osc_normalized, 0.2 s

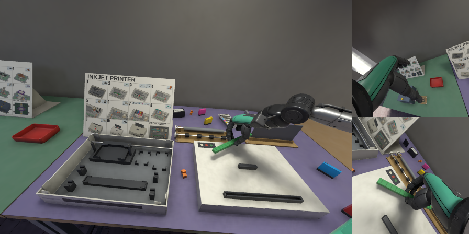R 422 -374 114, 1 1 -100, 99 11 1, 11, tips 15 32 124, 24 57 126, 6 58 125, -10 43 56, -22 42 51. L 533 394 524, 34 0 -94, -94 -1 -34, 96, tips 15 12 123, 21 -106 124, 4 -106 125, -13 -107 122, -28 -104 102. Base. Camera 169 -31 441, 78 -30 -55, -32 -94 6

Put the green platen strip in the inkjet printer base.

[0.140, 0.265, 0.002, 0.009, -0.006, -0.186, 1.00, 0.000, 0.000, 0.000, 0.000, 0.000, 0.000, 0.000, 0.000, 0.000, 0.000, 0.000, 0.000, 0.000, 0.000, 0.000, 0.000, 0.000, 0.000, 0.000, 0.000, 0.000, -1.00, 0.000, 0.000, 0.000, 0.000, 0.000, 0.000, 0.000, 0.000, 0.000, 0.000, 0.000, 0.000, 0.000, 0.000, 0.000, 0.000, 0.000, 0.000]
